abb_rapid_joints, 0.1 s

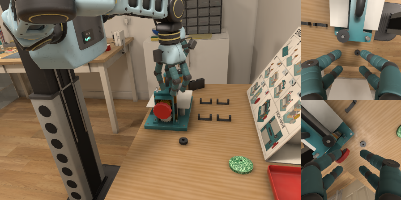R joints 115 43 -116 113 -76 76 -72, 431 -149 973, 0 0 -100, 72 -69 0, 34, tips 19 -25 131, 19 25 131, -19 25 131, -19 -25 131. L joints 90 45 -88 118 -89 92 -102, 400 126 971, -1 0 -100, -100 -8 1, 34, tips 19 25 131, 19 -26 131, -19 -25 131, -19 25 131. Torso joints 694. Base. Camera 546 -757 1257, -26 85 -46, 96 24 -10
T_ROB_R: MoveAbsJ [115.0,42.7,-115.8,112.6,-76.2,75.7,-71.9], vmax, fine, tool0;
T_ROB_R: g_MoveTo 33.6;
T_ROB_R: Set_thumb [19.0,-24.8,131.2];
T_ROB_R: Set_index [18.6,24.9,131.3];
T_ROB_R: Set_middle [-18.6,24.7,131.1];
T_ROB_R: Set_ring [-18.6,-24.6,130.9];
T_ROB_L: MoveAbsJ [90.0,45.0,-88.0,118.5,-88.9,91.6,-102.1], vmax, fine, tool0;
T_ROB_L: g_MoveTo 34.3;
T_ROB_L: Set_thumb [18.5,24.9,131.1];
T_ROB_L: Set_index [18.6,-25.6,130.8];
T_ROB_L: Set_middle [-18.6,-24.8,131.2];
T_ROB_L: Set_ring [-18.6,24.9,131.1];
Set_torso [693.6];
Set_base [0.0,0.0,0.0];

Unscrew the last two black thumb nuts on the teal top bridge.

T_ROB_R: MoveAbsJ [116.4,38.2,-115.2,114.1,-74.2,74.6,-46.3], vmax, fine, tool0;
T_ROB_R: g_MoveTo 34.1;
T_ROB_R: Set_thumb [19.0,-25.1,131.2];
T_ROB_R: Set_index [18.6,25.6,131.6];
T_ROB_R: Set_middle [-18.6,24.9,131.5];
T_ROB_R: Set_ring [-18.6,-25.5,131.3];
T_ROB_L: MoveAbsJ [90.2,39.8,-87.9,112.5,-88.8,92.2,-132.9], vmax, fine, tool0;
T_ROB_L: g_MoveTo 34.1;
T_ROB_L: Set_thumb [18.5,25.2,130.6];
T_ROB_L: Set_index [18.6,-25.5,130.9];
T_ROB_L: Set_middle [-18.6,-24.3,131.2];
T_ROB_L: Set_ring [-18.6,24.4,131.1];
Set_base [0.0,-0.2,0.0];
